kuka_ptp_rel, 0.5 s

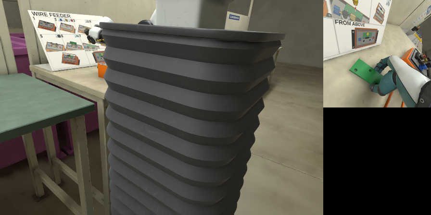R joints 34 -5 58 -39 -77 69, 586 -272 868, 0 0 -100, 46 -89 0, 41, tips 16 18 124, 23 74 125, 6 73 125, -10 40 60, -21 39 54. Torso joints 417. Base. Camera -278 434 1089, 55 -74 -38, -79 -61 6

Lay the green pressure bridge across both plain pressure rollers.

PTP_REL {A1 0.96, A2 7.49, A3 11.02, A4 12.03, A5 -2.87, A6 -18.21}
GRIP(25.6)
SET_thumb({thumb_x 0.4, thumb_y 1.6, thumb_z -0.3})
SET_ring({ring_x -0.9, ring_y 1.6, ring_z -2.1})
SET_little({little_x -0.3, little_y 0.8, little_z -1.3})
